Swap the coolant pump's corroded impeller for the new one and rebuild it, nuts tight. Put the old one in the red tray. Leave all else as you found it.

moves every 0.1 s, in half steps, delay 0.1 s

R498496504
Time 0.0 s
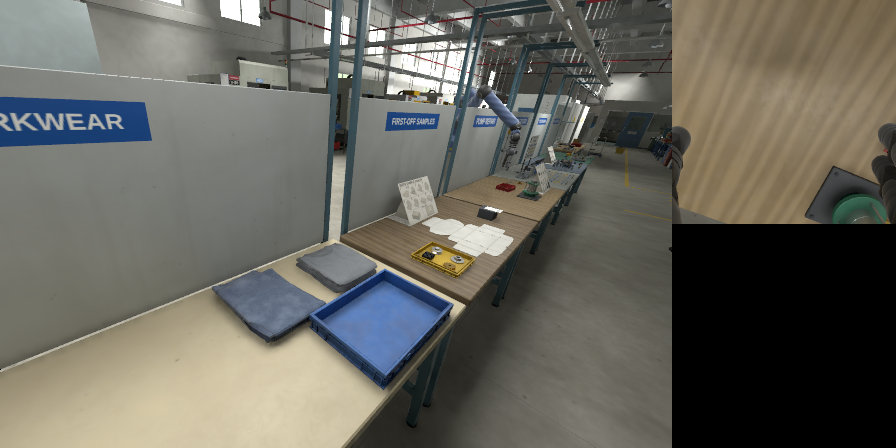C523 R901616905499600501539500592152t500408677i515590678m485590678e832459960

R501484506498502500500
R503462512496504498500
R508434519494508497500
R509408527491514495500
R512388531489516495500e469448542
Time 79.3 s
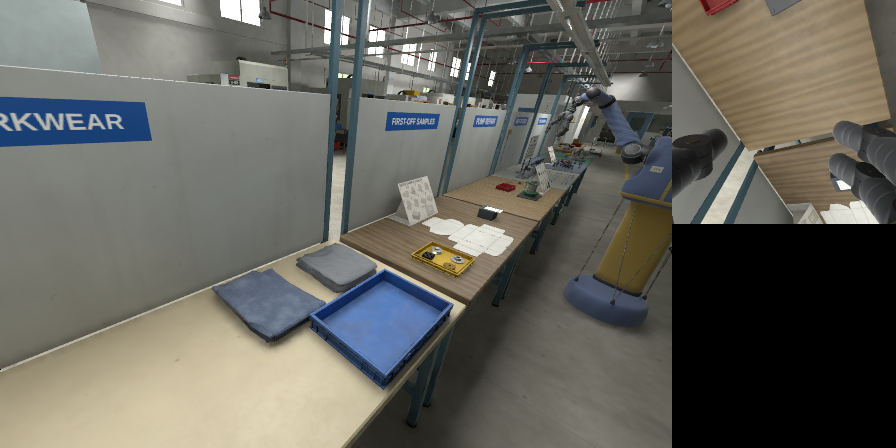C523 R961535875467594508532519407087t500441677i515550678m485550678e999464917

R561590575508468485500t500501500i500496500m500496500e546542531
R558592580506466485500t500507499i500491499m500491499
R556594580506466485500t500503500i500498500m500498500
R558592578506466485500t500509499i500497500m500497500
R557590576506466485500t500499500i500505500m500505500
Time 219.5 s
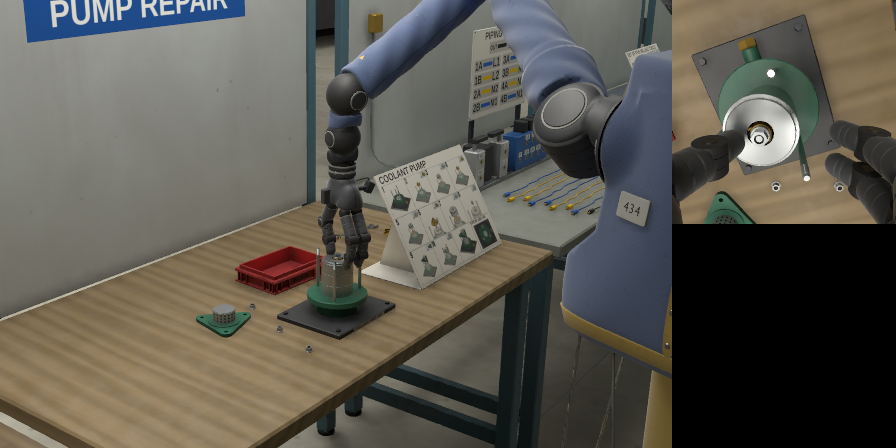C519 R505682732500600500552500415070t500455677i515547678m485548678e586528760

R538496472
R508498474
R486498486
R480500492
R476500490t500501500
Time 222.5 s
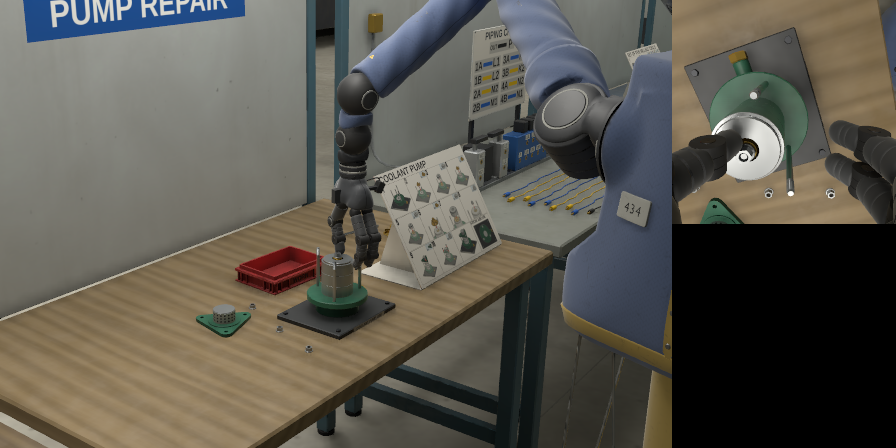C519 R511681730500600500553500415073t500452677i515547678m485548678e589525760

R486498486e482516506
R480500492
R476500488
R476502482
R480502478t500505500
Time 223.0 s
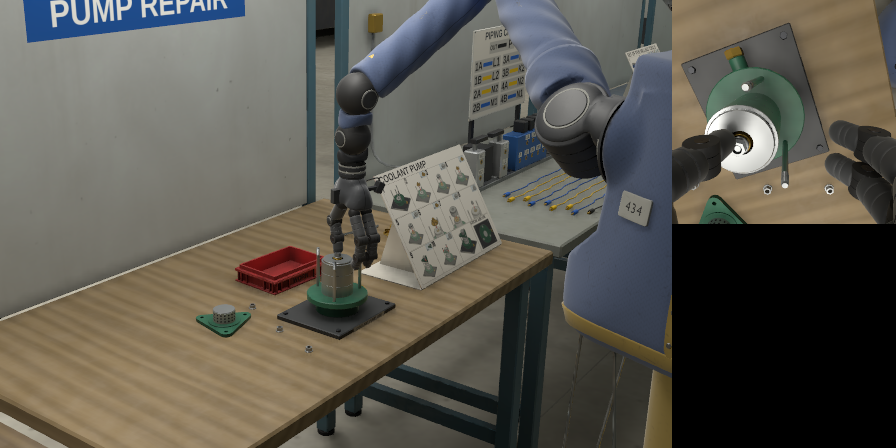C519 R508681728500600501551501414079t500446677i515547678m485548678e588526760

R486502478t500508499
R484500488t500510499
R480500504t500511499
R490498530t500509500
R510498546t500502500
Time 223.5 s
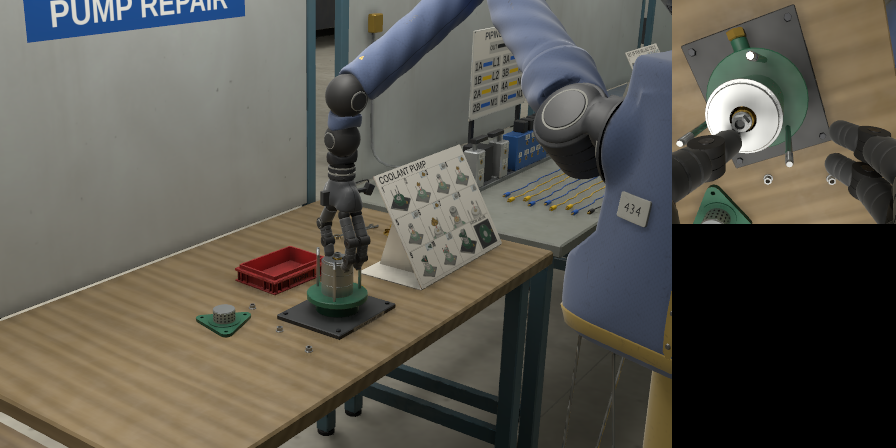C519 R503681726500600500553500415071t500454676i515547678m485548678e584528760

R538496524t500497501
R556496488
R538496472t500497500
R508498476e494512506
R488500486
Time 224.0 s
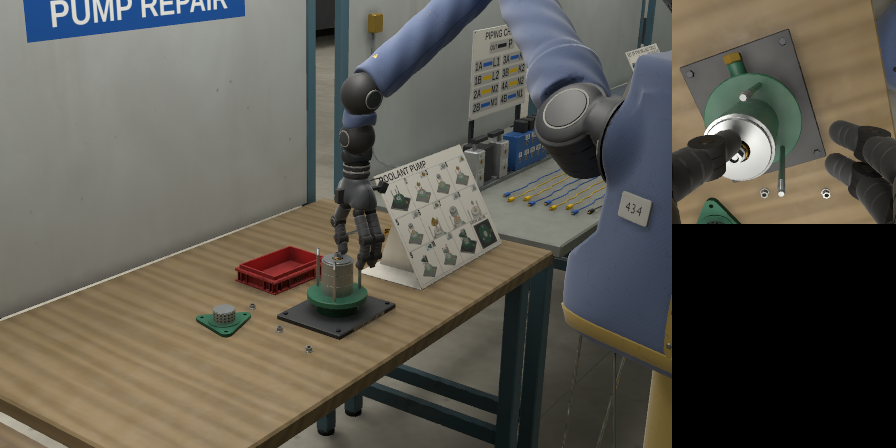C519 R511681728500600500552500415075t500450677i515547678m485547678e590525760

R480500492
R476500488
R474500482
R480502478
R488502478t500507501
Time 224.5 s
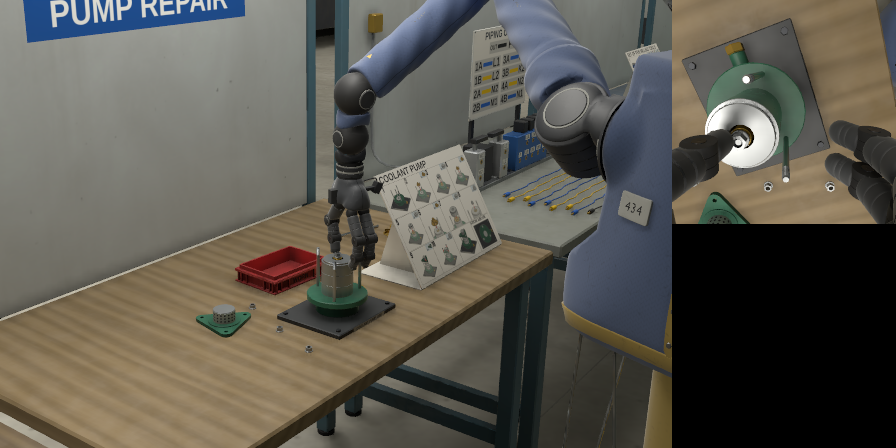C519 R507681727499600501551501414080t500445676i515547678m485547678e587527760

R484502488t500509501
R480500504t500511500
R490500530t500510500
R506498548t500503500
R510496538t500498500
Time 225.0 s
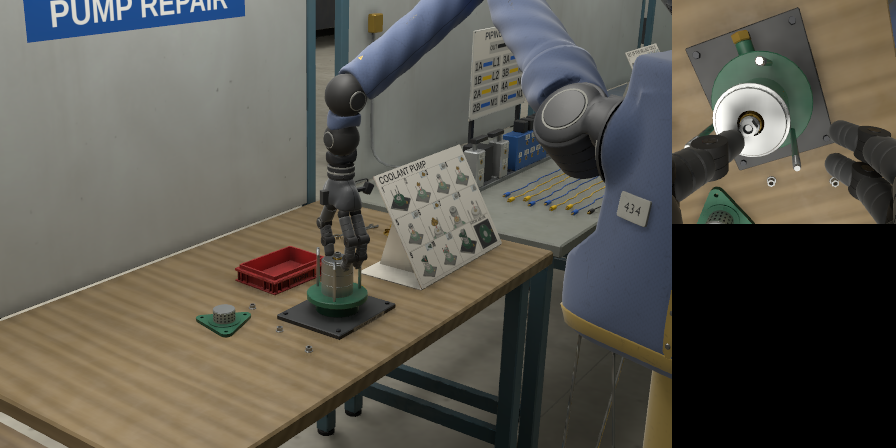C519 R503681729500600500553500415070t500455677i515547678m485547678e584528760

Rt500496500
hold
Rt500498500
R504498496
R528498486
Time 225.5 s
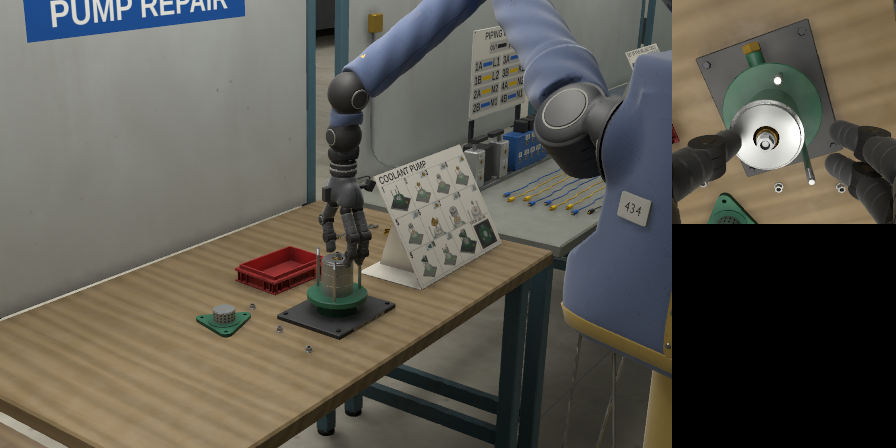C519 R504681732500600500553500415073t500452677i515547678m485547678e586527760

R550498474
R538496470
R508496476e494512504
R488498486
R480500492
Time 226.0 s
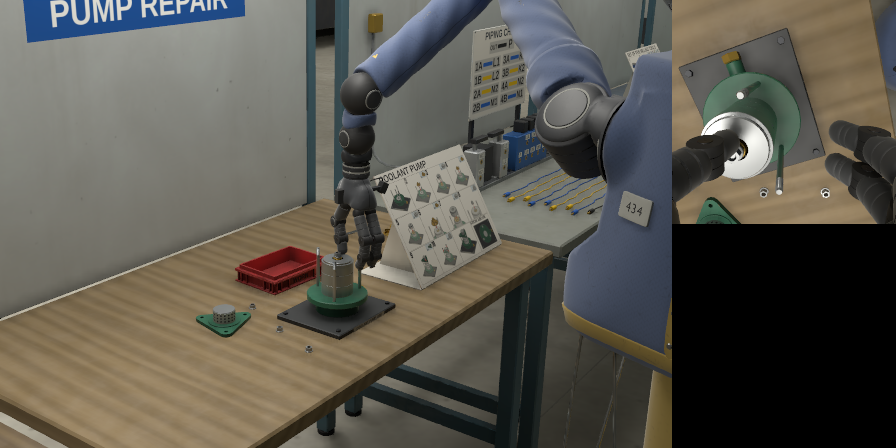C519 R511681728500600501552501414075t500450677i515547678m485547678e590526760

R476500488
R474500482
R480500476t500505500
R488502478t500509500
R486500488t500510499
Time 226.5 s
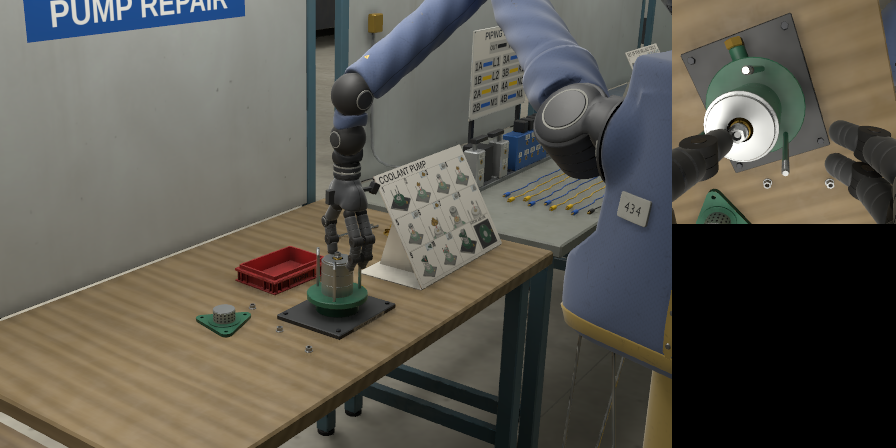C519 R505681725500600501552501415080t500445677i515547678m485547678e585527760

R480500504t500511499
R490498530t500509499
R510498548t500502500
R538496526t500497501
R556498490
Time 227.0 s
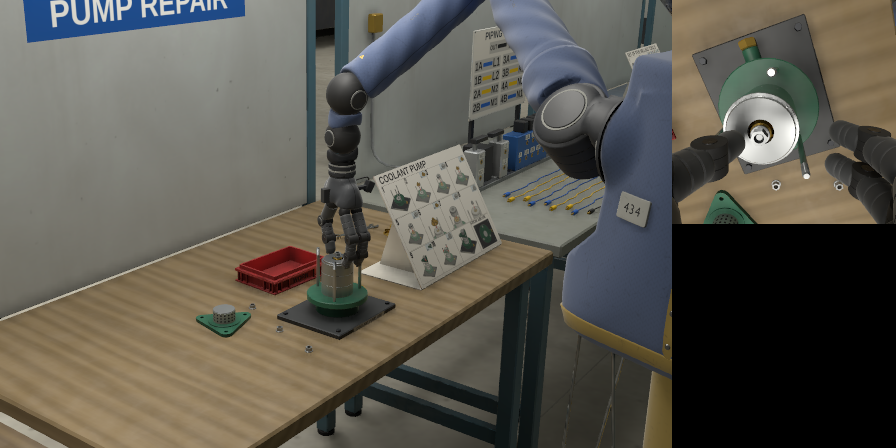C519 R505681732500600500553500415070t500455676i515547678m485547678e586527760

R538496472t500497500
R508496474e494512506
R486498484t500499500
R480500492
R476502488
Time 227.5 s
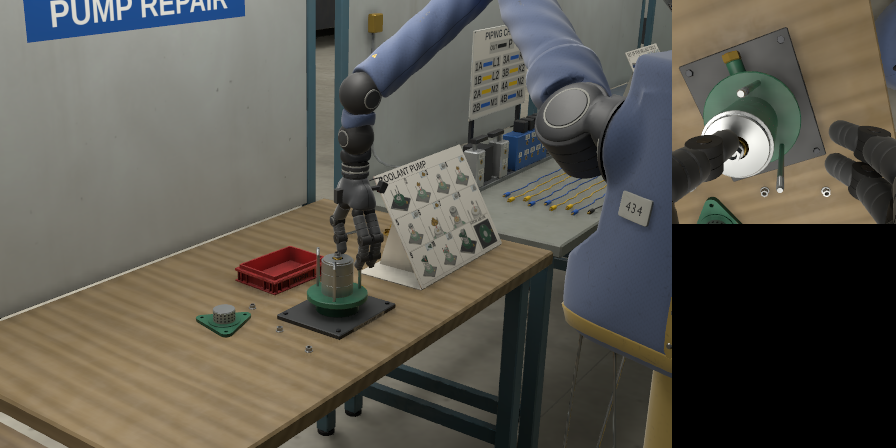C519 R510681728500600501552501414075t500450676i515547678m485547678e590526760

R476502482t500502500
R480502478t500505500
R488500478t500509500
R484500488t500511500
R480500504t500512500
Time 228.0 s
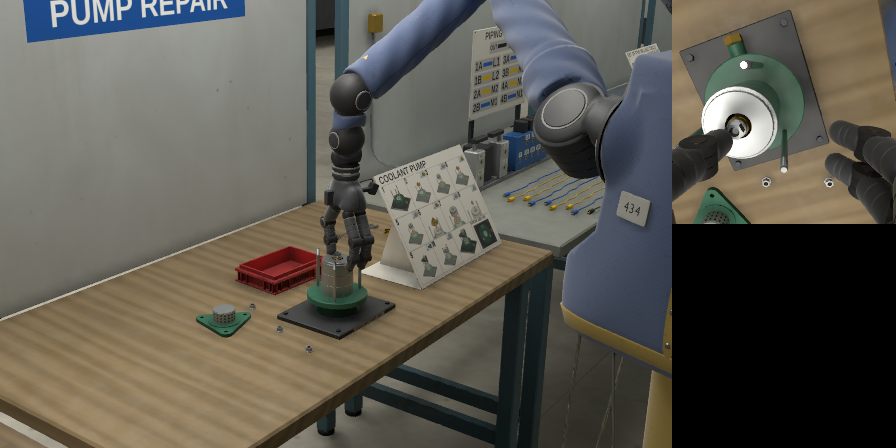C519 R505681725500600501552501415080t500445677i515547678m485547678e585527760

R490498530t500510500
R510498546t500503500
R538496524t500497500
R556496490t500495500
R536496472
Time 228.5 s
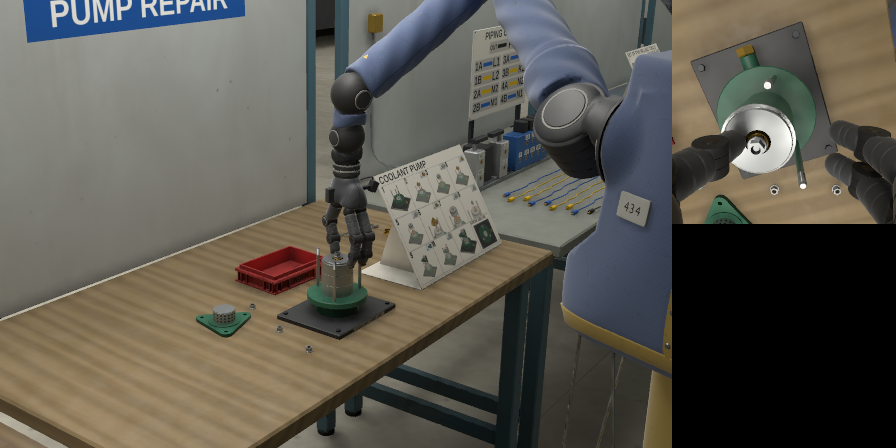C519 R509681730500600500553500415072t500453677i515547678m485547678e590525760

R508498474t500498500
R488500484
R480500492
R476500488t500502500
R474500482t500503500e476520506
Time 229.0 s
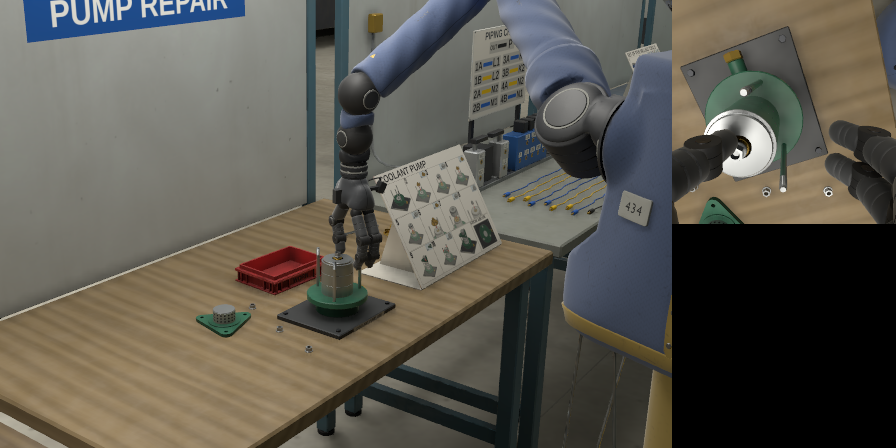C519 R509681728500600501551501414077t500448677i515547678m485547678e589525760

R480500476t500506500e478520506
R488498478t500509500
R484498488t500511500
R480498504t500512499
R490500530t500510499
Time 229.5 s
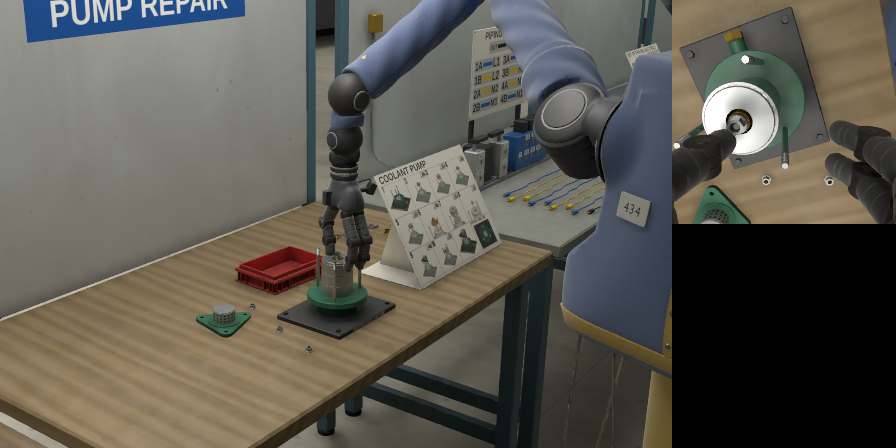C519 R503681726500600500553500415072t500453677i515547678m485547678e584528760

R510498546t500502500
R538496524t500497501
R556496488t500495501
R536496472
R506498474
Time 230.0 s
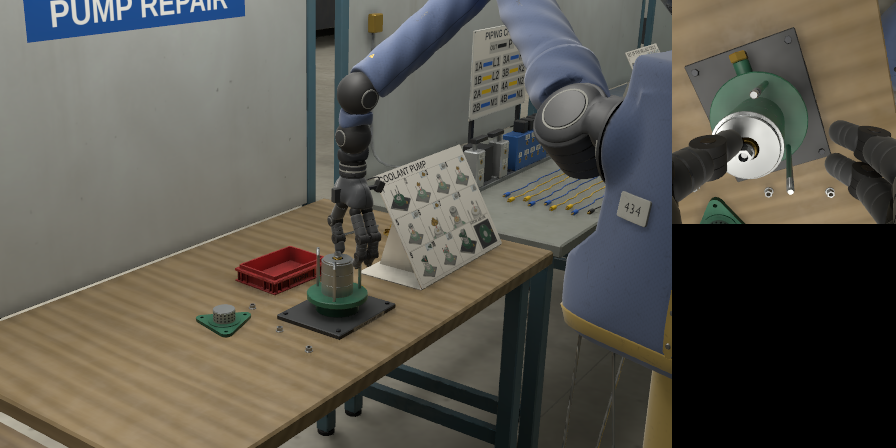C519 R511681729500600500553500415073t500452677i515547678m485547678e590525760

R488500486t500500499
R480500492
R476500488
R476498480t500503500
R482498476t500506500e478520506
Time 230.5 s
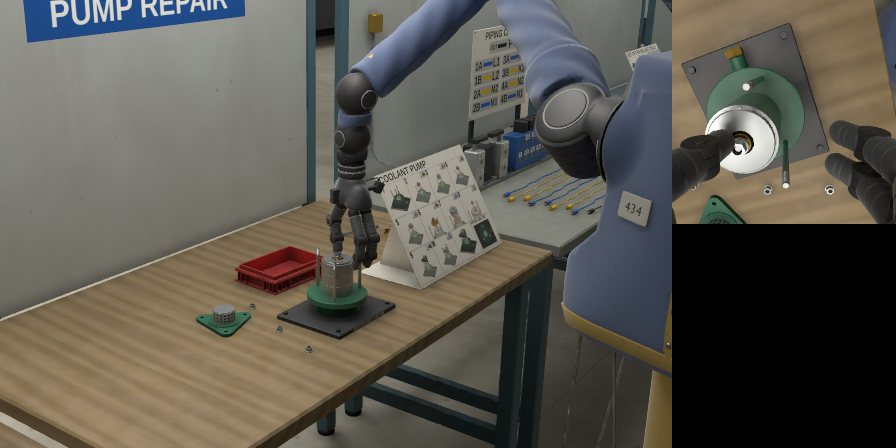C519 R508681728500600501551501414080t500445676i515547678m485547678e588526760

R488500478t500510500
R484500488t500512500
R478500504t500513500
R490498530t500510500
R510498546t500503500
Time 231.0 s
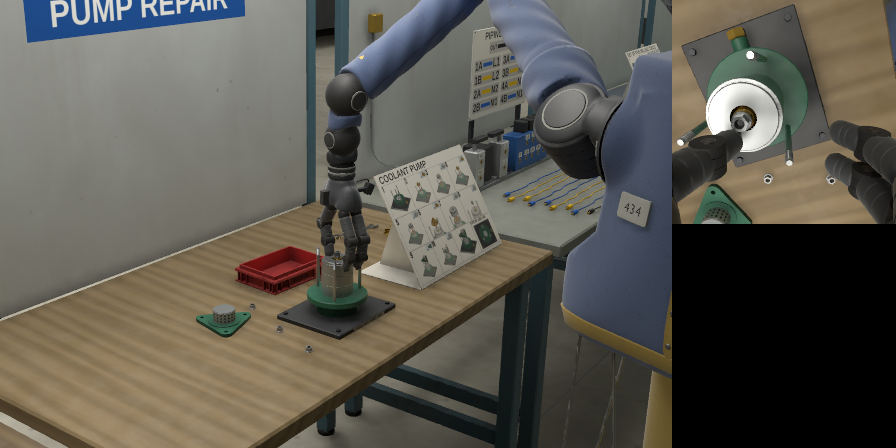C519 R503681726500600500553500415070t500455676i515547678m485547678e584528760

R538496524t500497500
R556496490t500495500
R538496472
R508498474t500498500
R486500486
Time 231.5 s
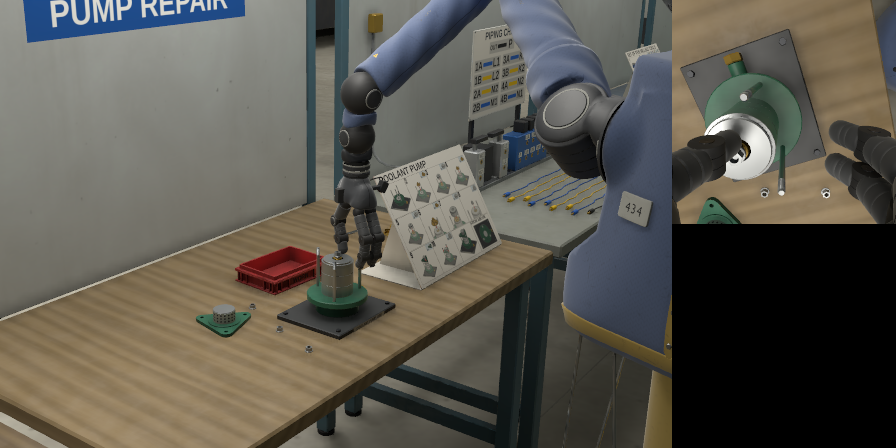C519 R511680728500600500552500415074t500451677i515547678m485547678e590525760

R480500492
R476500488
R474500480
R480500476t500505500
R488500478t500509500
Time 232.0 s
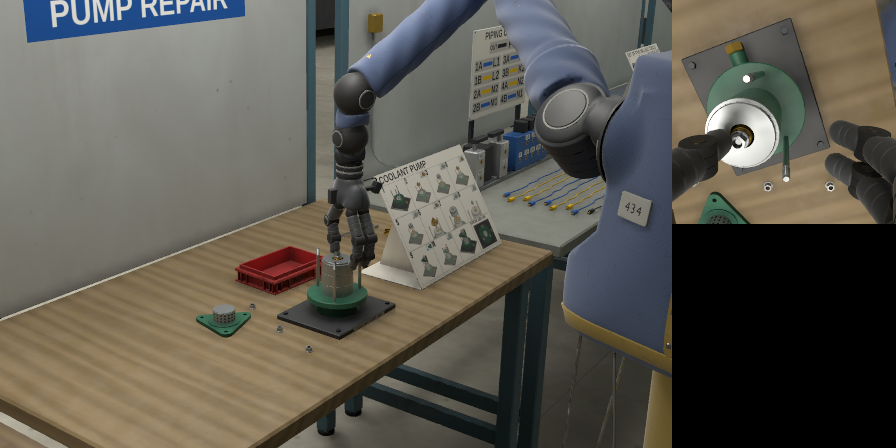C519 R506681726500600501552501414081t500444677i515547678m485547678e586526760

R486498490t500511500e482518506
R480498504t500512500
R490498530t500510500
R504498548t500503500
R510496538t500497500
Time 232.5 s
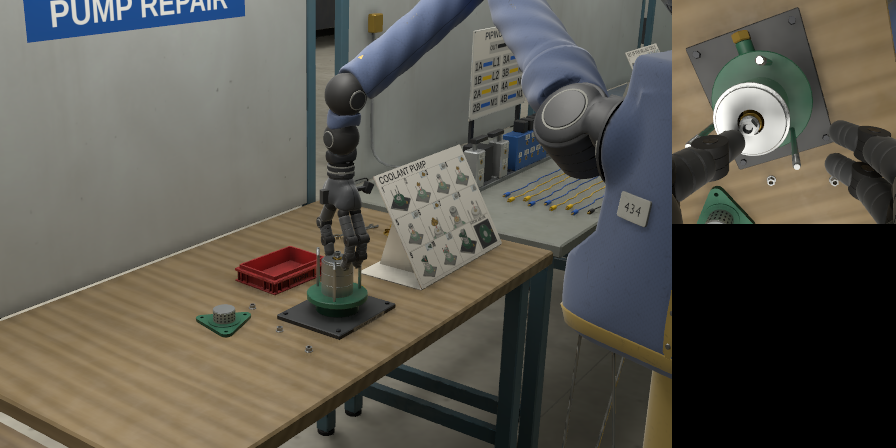C519 R503681729500600500553500415069t500456677i515547678m485547678e584528760

Rt500495500
R502498500
hold
R504498496
R528496486
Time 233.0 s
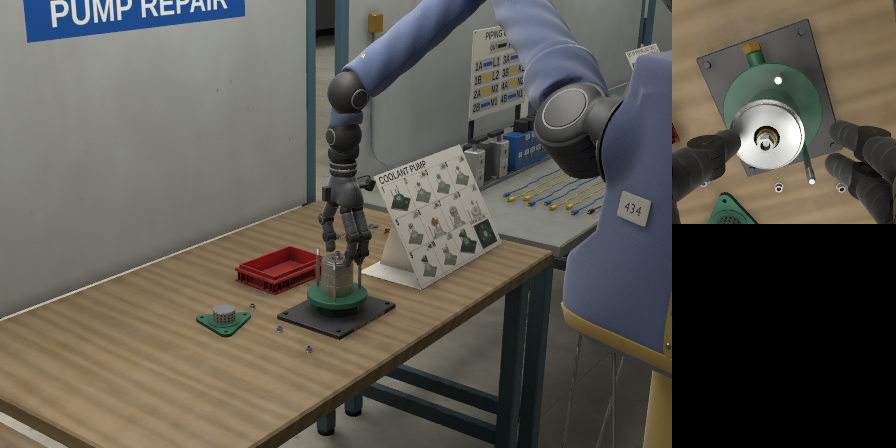C519 R504681733500600500553500415074t500451677i515547678m485547678e586527760

R550496474
R538496470
R508498476
R488500486
R480500492
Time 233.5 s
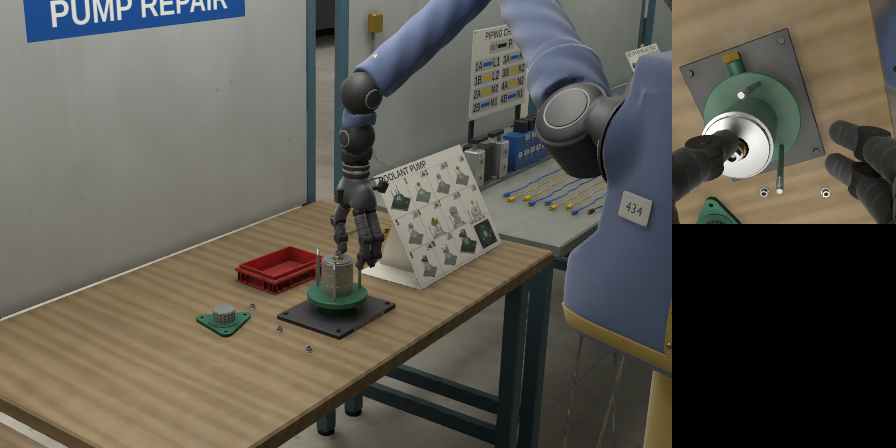C519 R511680728500600501552501415076t500450677i515547678m485547678e590525760

R476500488t500502500
R476500480
R482498476t500506500
R488498478t500510500
R484498490t500512500e480518506
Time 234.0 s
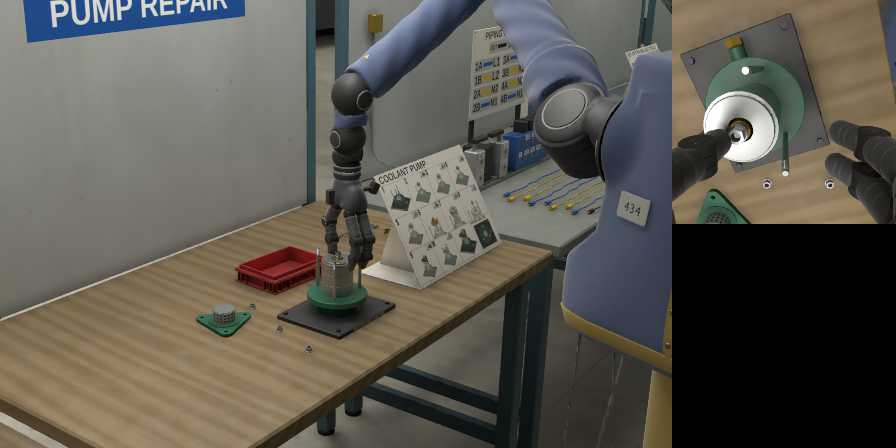C519 R506681726500600500552501415081t500444677i515547678m485547678e586526760

R480498504t500513499
R490500530t500510499
R510498546t500502500
R538496526t500496500
R556496490t500495500
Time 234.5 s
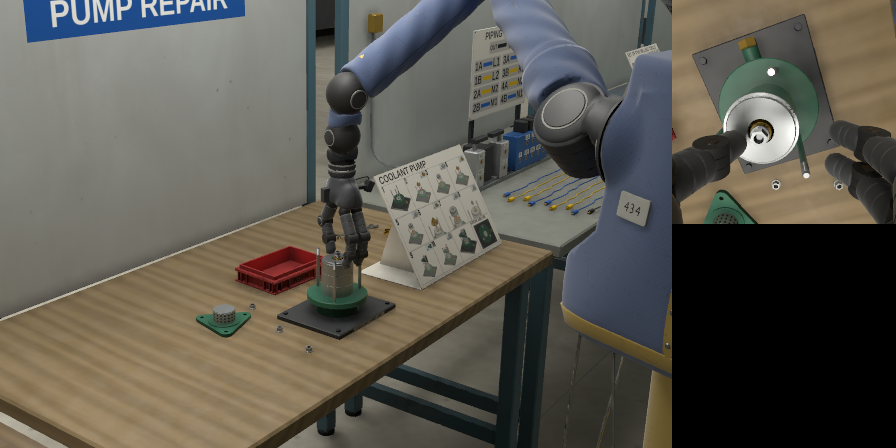C519 R504681732500600500553500415069t500456676i515547678m485547678e585527760

R538496472t500496500
R508498474
R486500486
R480500492
R476500488
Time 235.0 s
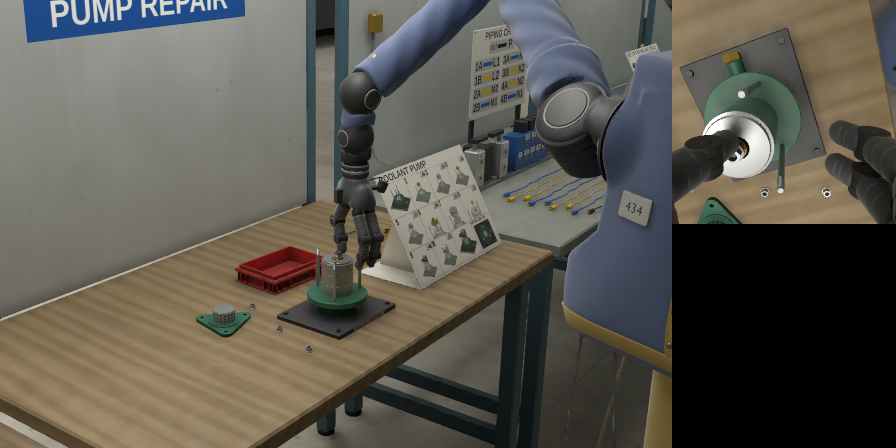C519 R510680728500600501552501414075t500450676i515547678m485547678e589525760

R476500480
R480498476t500506500
R488498478t500509500
R484498488t500511500e482518506
R480500504t500512500
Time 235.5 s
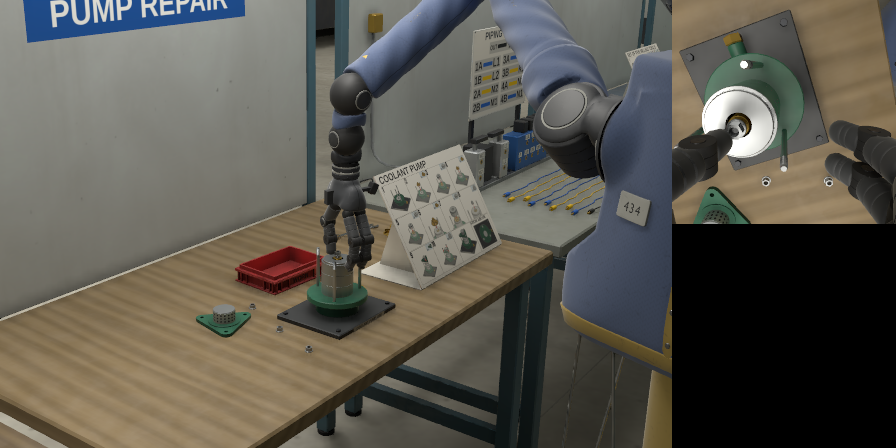C519 R505680725500600500552501415080t500445677i515547678m485547678e585526760

R490500530t500510500
R510498548t500502500
R538496526t500497500
R556496490t500495500
R536496472
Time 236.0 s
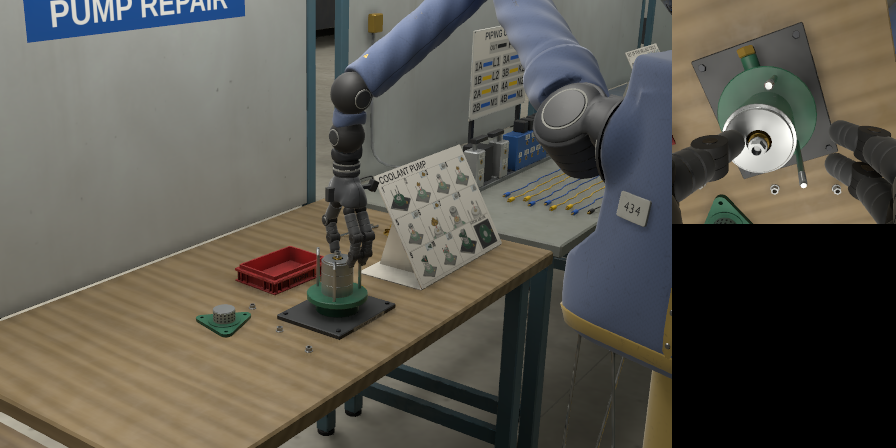C519 R509681730500600500553500415072t500453677i515547678m485547678e590525760

R506496474
R488498484
R482500490
R476500488t500503500
R474498482
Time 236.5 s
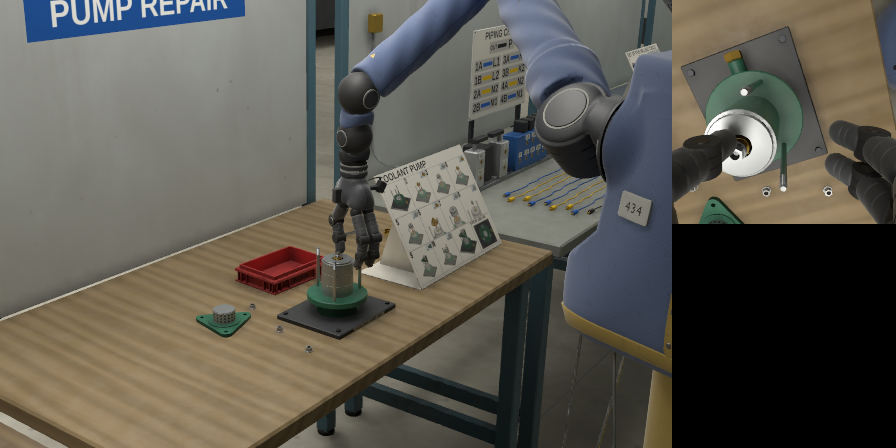C519 R509680728500600500551500414078t500447677i515547678m485547678e589525760

R480498476t500507500
R488498478t500509500
R486500488t500511500
R480498504t500512499e482518506
R490498530t500510499
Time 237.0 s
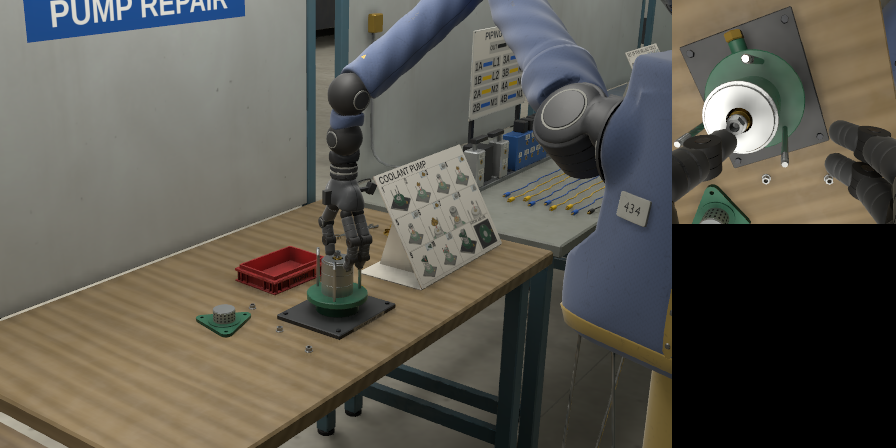C519 R504681725500600500553500415074t500451677i515547678m485547678e584527760

R510498546t500503500
R538498526t500497500
R556496490t500495500
R538496472
R508496474t500498500
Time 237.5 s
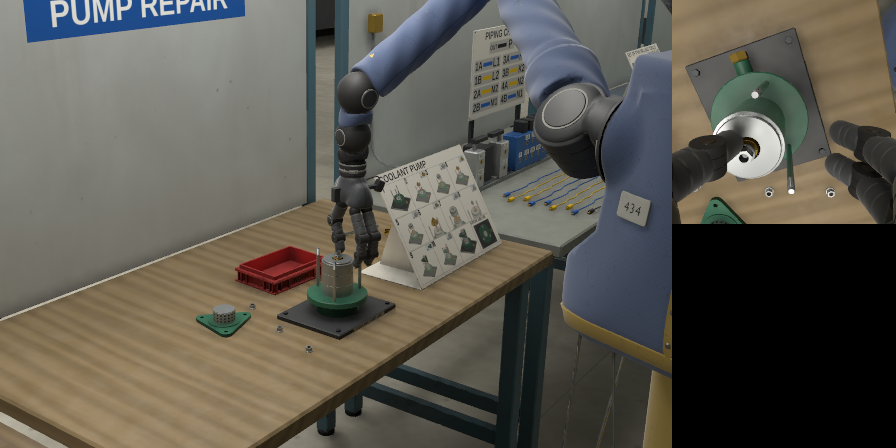C519 R511680729500600500553500415073t500452676i515547678m485547678e590525759

R486500484
R480500492
R476500488
R474500480t500502501
R480500476t500505501
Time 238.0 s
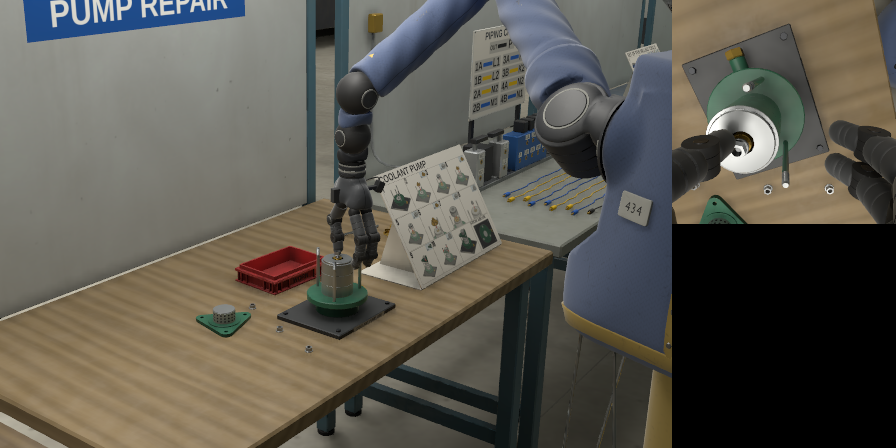C519 R508680728500600501551501414080t500445676i515547678m485547678e588525760

R486498478t500509500
R484498490t500511500
R480498504t500512500
R492498530t500509499e498510504
R510498546t500502500e518502504
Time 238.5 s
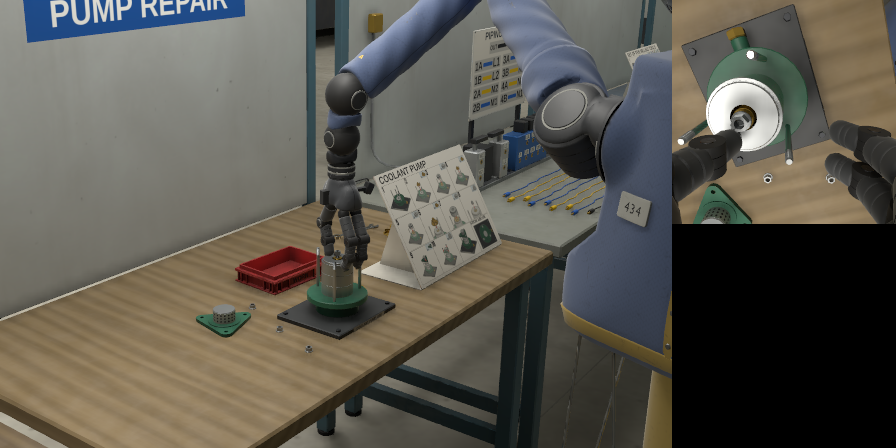C519 R503681726500600500553500415071t500454677i515547678m485547678e583527760

R538496526t500497500
R554496490t500496500
R538496472t500497500
R508498474
R488498484t500499500
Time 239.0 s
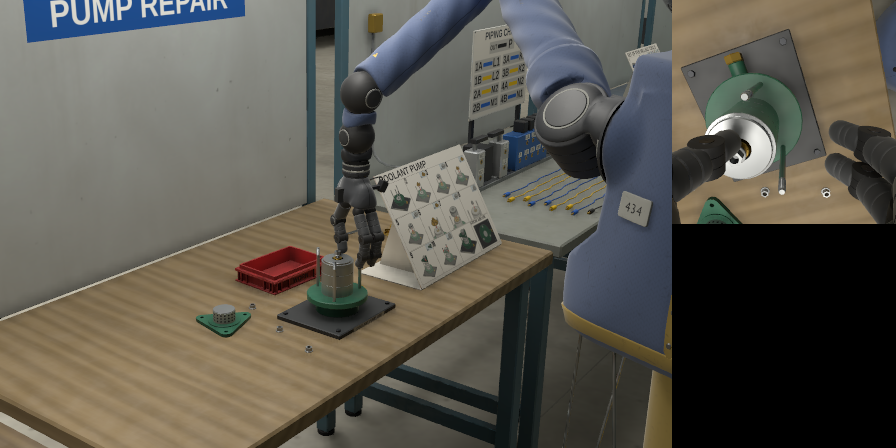C519 R511680728500600500552500415074t500451677i515547678m485547678e590525760

R480500490
R476500488t500502500
R474498482
R480498476t500507500
R488498478t500510499
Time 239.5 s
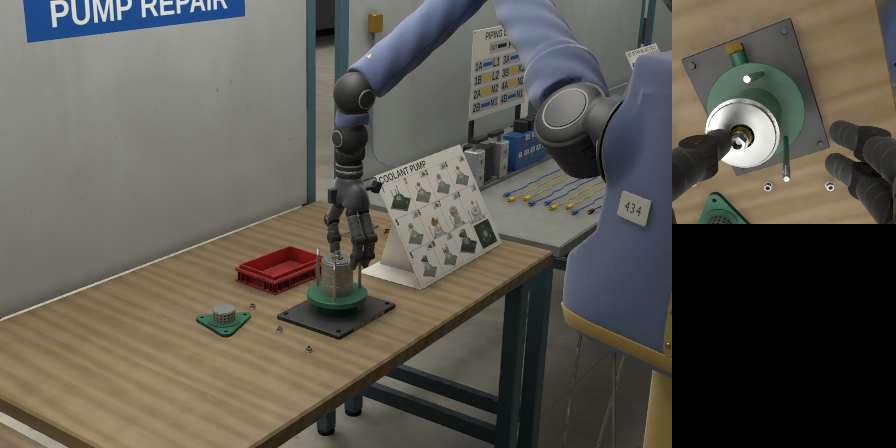C519 R506680726500600500552500414081t500444677i515547678m485547678e586526760

R484498488t500512499
R480498504t500513499
R490498530
R506498550t500502500
R510496538t500496501
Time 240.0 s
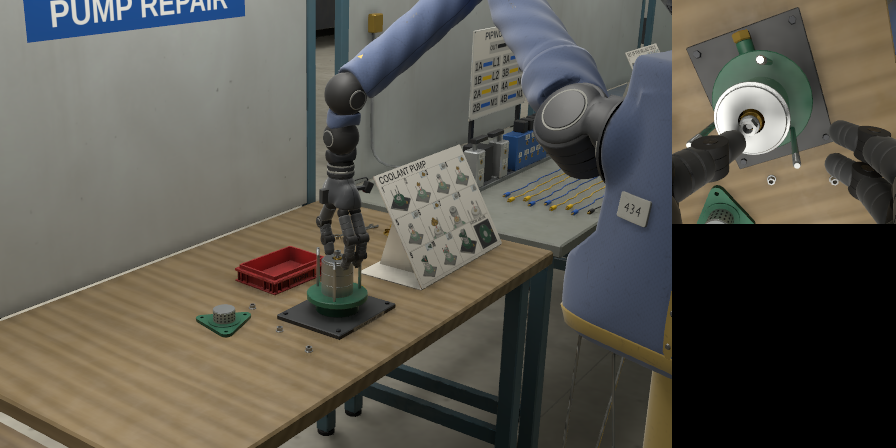C519 R503681731500600500553500415069t500456676i515547678m485547678e585526760

Rt500495501
R500496500
hold
R500498498
hold
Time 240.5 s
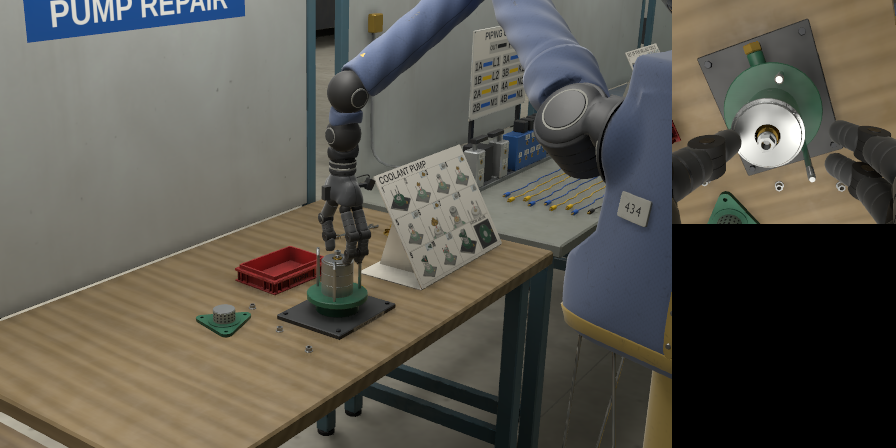C519 R504680733500600500553500415073t500452677i515547678m485547678e586526759

hold
R504498498
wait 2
R500496498
hold
R500498502t500506491i500492488m500490487
R500498506t500511486i500488483m500487482
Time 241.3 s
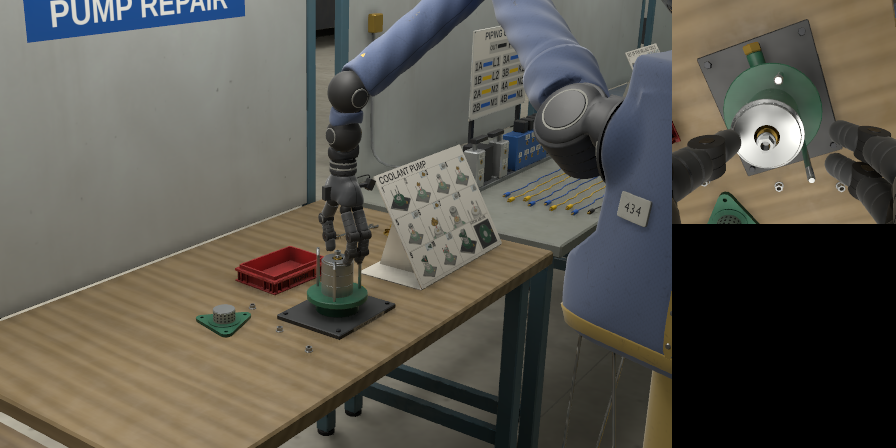C519 R504680733500600500553500415068t500454675i515544676m485544675e586526759

R500498510t500512483i500489484m500489485e498510506
R498496514t500510489i500490492m500490493
R498496514i500489497m500490498
R500498512t500503499i500489500m500493500
R500500508t500502500i500495500m500495500
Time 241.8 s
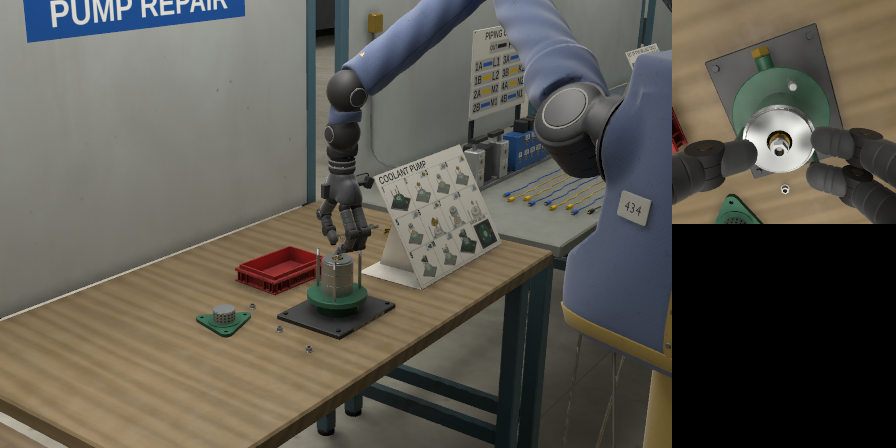C519 R503680736500600500553500415035t500469658i515525660m485526660e587526760

Rt500505501i500496500m500496500
R500502498500502500500t500506501i500498500
R500504498500504500500t500505500
R502506498500508500500t500501500m500500501
R502508498500512500500t500501498i500498499m500498499
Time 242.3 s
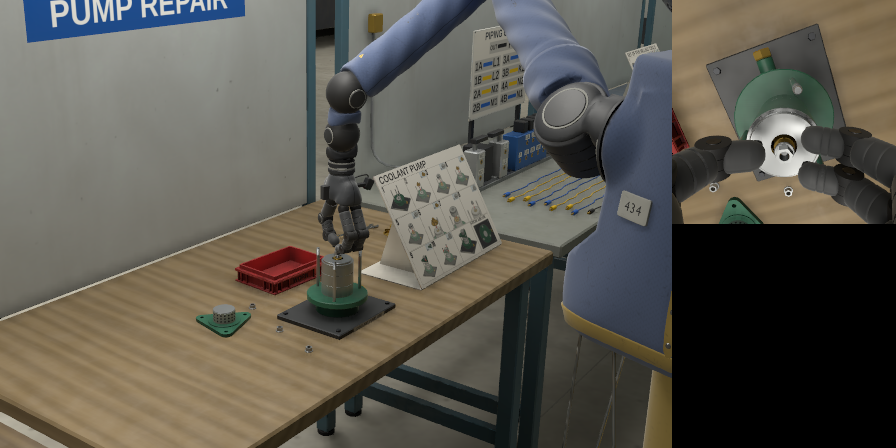C519 R503682737500600500550500413025t500475659i515522660m485522660e587527760

R502508496500516500500t500502500i500500499m500499500
R500506496502518500500t500502499i500499499m500498499
R502506496502516500500t500501501i500501501m500500501
R502506496500514500500i500501501
R502502498500512500500
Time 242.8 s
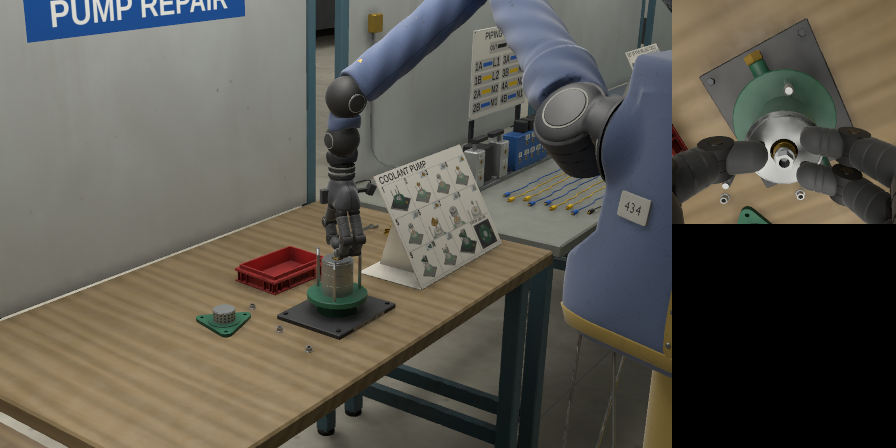C519 R504684737500600500538500408023t500476658i515521660m485521660e586529761

R502498498500508500500
R502498498
hold
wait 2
Rt500505500i500495500m500494500
hold
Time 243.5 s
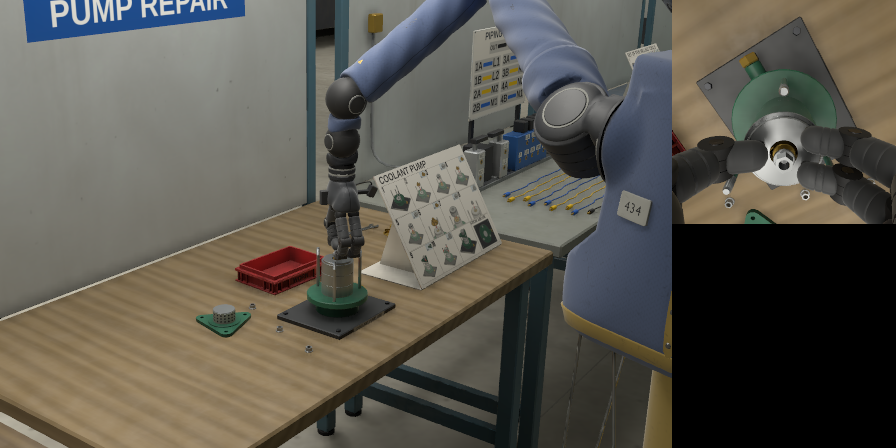C519 R504685737500600500534500406023t500476659i515522660m485521661e586529761

Rt500505500i500495500m500494500
Rt500504500i500495500m500494499
Rt500503500i500495500m500494499
Rt500503500i500495500m500500499
Rt500499499i500495500
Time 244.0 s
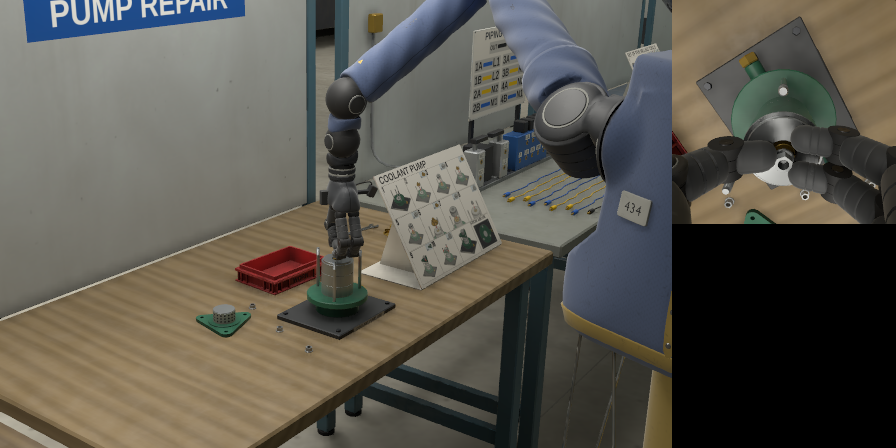C519 R504685736500600500534500406008t500483659i515513660m485514661e586529761

Ri500495500
Rt500501499i500500499m500499499
Rt500504499i500499499m500496499
Rt500506498i500498498m500494498
Rt500506497
R500496498500490500500
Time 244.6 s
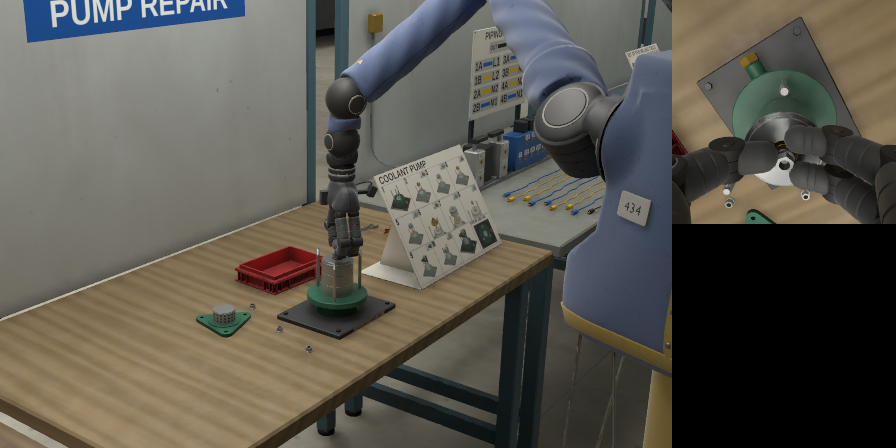C519 R504685737500600500534500406005t500484658i515508659m485515661e586529761

R500496500500470502500t500506497i500498499m500493497
R500496500500450502500e492498496
R500496500500436500500t500506497
R500496500500430500500i500499500
R498496500500428500500t500507496i500498499m500492496
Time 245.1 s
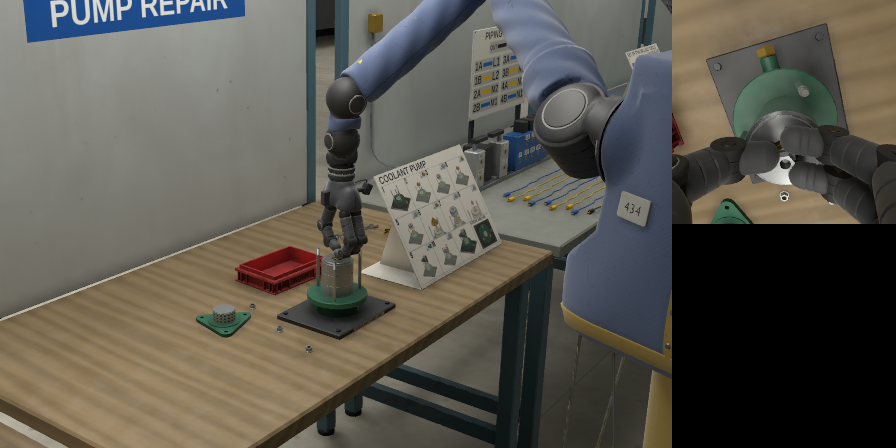C519 R503685737500600500567500425003t500485658i515506658m485515661e584526759

R498496500502428500500e482494494
R498496500502428500500
R498496500500430500500
R498496500500436500500
R500494500500452502500
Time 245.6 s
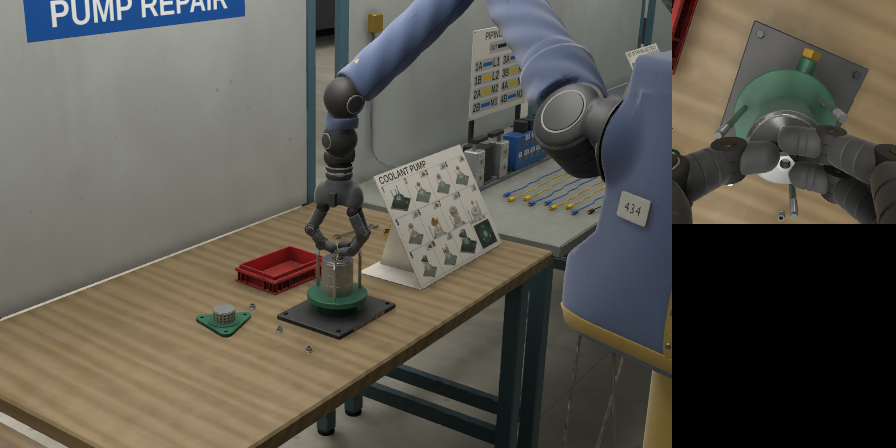C519 R502684738500600500598500480002t500485659i515505657m485515661e580522757

R502492500
R502488500
R502482498500500500500
R502476498
R502472498
